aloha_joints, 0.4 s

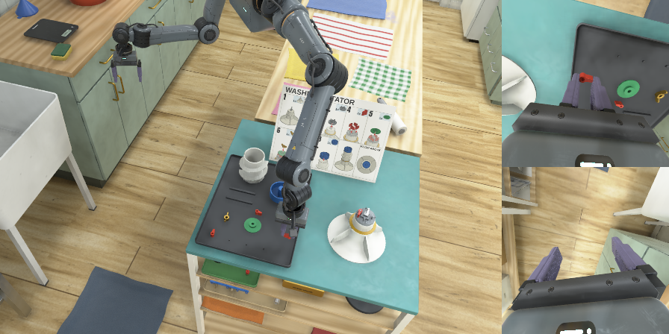R joints 15 -5 -1 87 18 -98 87, 530 -203 73, 8 13 -99, 97 -23 4, 94. L joints 44 92 -92 64 -45 20 -56, 201 770 77, 0 0 -100, 80 -60 0, 24. Torso joints 570. Base. Camera 638 1391 1238, -28 -60 -75, -93 37 4
[0.760, 1.601, -1.611, 1.122, -0.781, 0.351, -0.978, 0.25, 0.260, -0.087, -0.020, 1.525, 0.320, -1.714, 1.524, 1.00, 0.570, 0.000, 0.000, 0.000]

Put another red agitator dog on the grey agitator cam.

[0.789, 1.866, -1.690, 1.307, -0.747, 0.409, -1.117, 0.17, 0.261, -0.087, -0.021, 1.526, 0.320, -1.716, 1.525, 1.00, 0.569, 0.000, 0.000, 0.000]
